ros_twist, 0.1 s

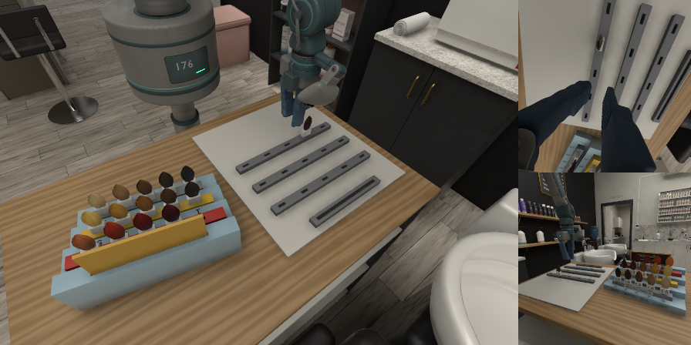R 582 88 133, 0 -1 -100, 100 -7 0, 23. Base. Camera 954 -311 551, -52 40 -76, 59 80 2

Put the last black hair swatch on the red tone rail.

twist: {linear: {x: -0.043, y: 0.202, z: -0.049}, angular: {x: 0.01, y: -0.01, z: 0.10}}
gripper: {position: 0.023}
cmd_vel: {linear: {x: 0.000, y: 0.000}, angular: {z: 0.00}}
